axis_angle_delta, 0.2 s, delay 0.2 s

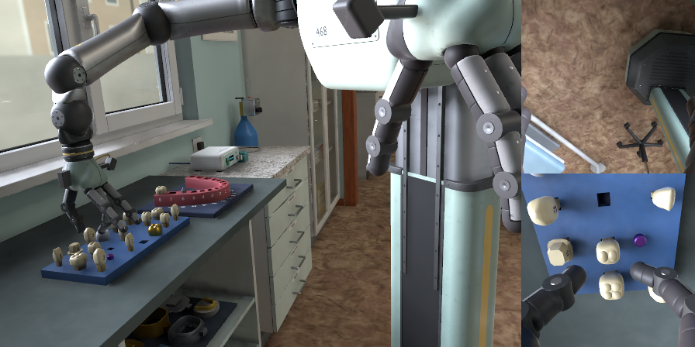R 570 -301 92, 0 0 -100, -69 72 0, 35, tips 0 -27 145, 23 102 130, 0 26 147, -23 102 129. L 354 434 312, 0 0 -100, 0 -100 0, 126, tips 0 76 145, 23 -74 147, 0 -74 147, -23 -74 147. Base. Camera 613 668 403, -41 -88 -24, -90 43 -7

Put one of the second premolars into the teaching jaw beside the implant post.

right position: 0.1 0.1 -0.3; rotation: 0.52 -0.84 -0.17 0.3; gripper: 3.3; thumb: 0.0 0.1 0.0; index: 0.0 0.0 0.0; middle: 0.0 -0.2 0.0; ring: 0.0 0.0 0.0
left position: 0.0 0.0 0.0; rotation: 0.73 -0.66 0.16 0.1
base: 0.0 0.0 0.0
